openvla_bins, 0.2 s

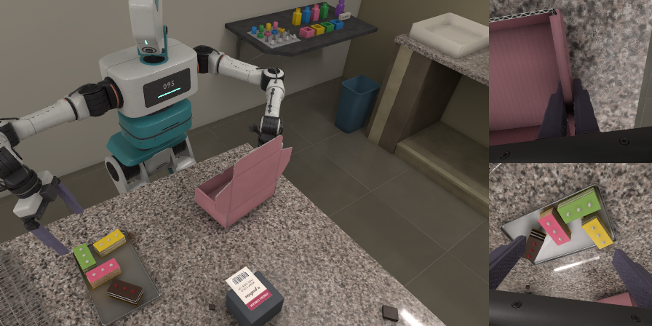R -476 181 1047, 30 70 64, -3 -67 74, 128. L 65 67 1442, -8 74 67, 71 -43 56, 9. Base. Camera 1044, 6 -74 -67

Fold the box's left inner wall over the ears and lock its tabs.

137 122 136 129 106 112 175 128 131 133 128 128 128 0 128 128 128
